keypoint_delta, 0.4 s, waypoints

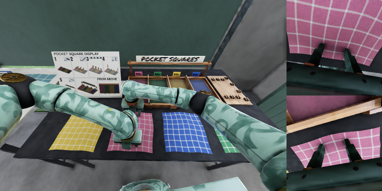R -54 502 316, 0 100 2, 100 0 -5, 50. L -63 504 149, 0 100 0, 100 0 -7, 50. Base. Head -8 47. Camera 1318, 0 73 68, 100 0 0

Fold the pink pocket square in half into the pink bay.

R500504501 L500502499 B500500500 E500500
